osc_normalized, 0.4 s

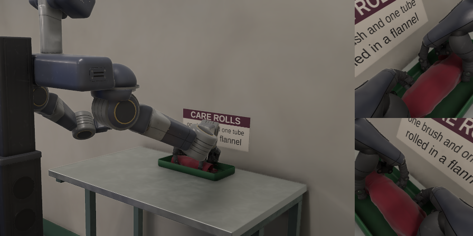R 712 -60 22, 0 21 -98, 94 33 7, 70, tips 16 5 125, 24 90 126, 7 90 126, -10 42 62, -21 39 58. L 713 35 22, 0 -21 -98, -94 35 -7, 69, tips 16 -6 125, 24 -90 125, 6 -89 126, -10 -41 63, -22 -39 58. Base. Camera -656 -1017 521, 77 62 -17, 63 -78 2

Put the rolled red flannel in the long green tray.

[0.003, 0.004, 0.006, 0.000, 0.000, 0.000, -0.63, -0.002, -0.015, -0.005, 0.000, 0.000, 0.000, 0.000, 0.000, 0.000, 0.001, -0.002, 0.019, 0.000, 0.000, 0.000, 0.000, -0.002, 0.002, 0.000, 0.000, 0.000, -0.66, -0.002, 0.021, -0.002, 0.000, 0.000, 0.000, 0.000, 0.000, 0.000, 0.001, 0.003, 0.019, 0.000, 0.000, 0.000, 0.000, 0.000, 0.000]
